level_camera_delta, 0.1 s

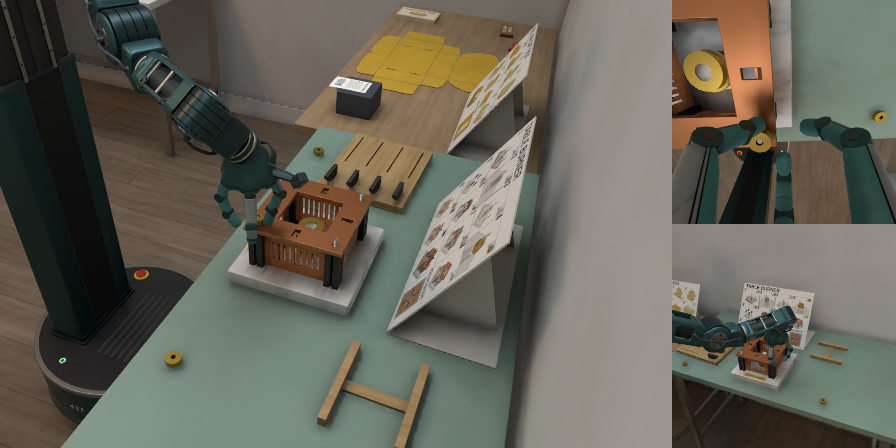R -114 624 779, 0 100 0, -78 0 -62, 45, tips 0 -33 154, 25 15 152, -26 15 153. Base. Camera 768, 3 62 78, 100 -5 0

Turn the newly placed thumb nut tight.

R485501486500500500495t500508497i501500500m500500500 B500500499
